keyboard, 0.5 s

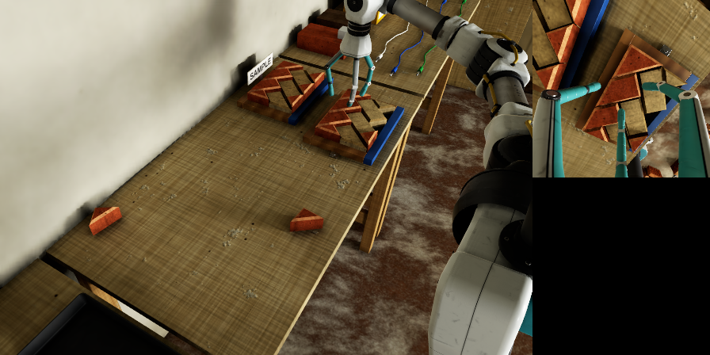R 245 695 1086, 0 100 0, 86 0 -50, 75, tips 0 -52 200, 44 26 199, -25 15 200. Base. Camera 774, 0 69 73, 100 0 0

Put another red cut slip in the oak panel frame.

> a4 r4 s4 i1 x1 index 0 -1 0 B 46 94 0.0
